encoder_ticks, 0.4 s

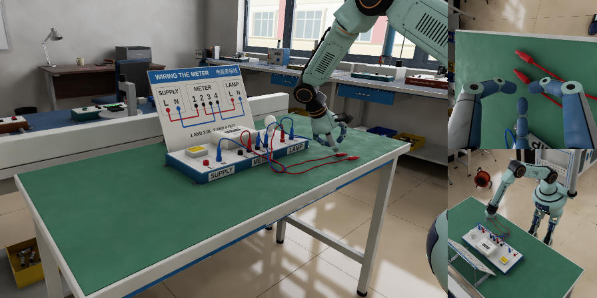R joints 21 46 90 -43 50 -49, 423 -327 44, -28 -50 -82, 41 71 -57, 22, tips 0 -19 133, 17 9 133, -17 10 133. Torso joints 272. Base. Camera 27 742 423, 61 -71 -35, -76 -65 2
2288,2575,3074,1563,2623,1489,22,0,-19,133,17,9,133,-17,10,133,272,0,0,2048

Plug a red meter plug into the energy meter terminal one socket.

2310,2611,3074,1530,2583,1507,23,0,-19,133,16,9,133,-18,10,133,272,0,0,2048
